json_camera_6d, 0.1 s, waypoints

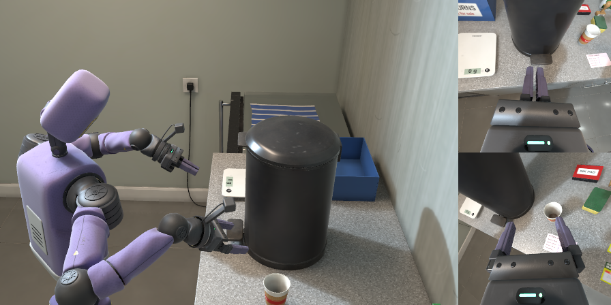R 14 198 1159, 73 22 65, 42 60 -68, 68. L -102 51 1454, 86 49 10, -21 53 -82, 5. Camera 1930, 0 -85 -53
{"right": {"position": [0.014, 0.198, 1.159], "rotation": [0.533, -0.773, -0.343, 0.424, 0.595, -0.683], "gripper": 0.068}, "left": {"position": [-0.102, 0.051, 1.454], "rotation": [0.460, -0.690, -0.559, -0.208, 0.528, -0.823], "gripper": 0.005}}

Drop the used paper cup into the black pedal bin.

{"right": {"position": [0.047, 0.270, 1.199], "rotation": [0.636, -0.704, -0.317, 0.226, 0.562, -0.796], "gripper": 0.068}, "left": {"position": [-0.043, 0.134, 1.461], "rotation": [0.517, -0.666, -0.538, -0.183, 0.528, -0.829], "gripper": 0.000}}
